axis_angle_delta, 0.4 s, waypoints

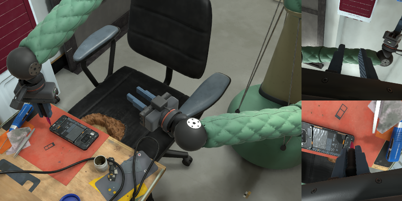R 994 -628 88, 0 0 -100, 50 -87 0, 15. L 842 -375 180, -20 -98 0, 98 -20 0, 28. Camera 1323 -9 817, -56 -37 -74, -54 84 -1

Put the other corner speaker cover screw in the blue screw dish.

right position: -0.1 0.1 -0.3; rotation: 0.01 0.00 1.00 50.9; gripper: 0.0
left position: 0.0 0.0 0.0; rotation: -0.86 0.45 0.26 0.1
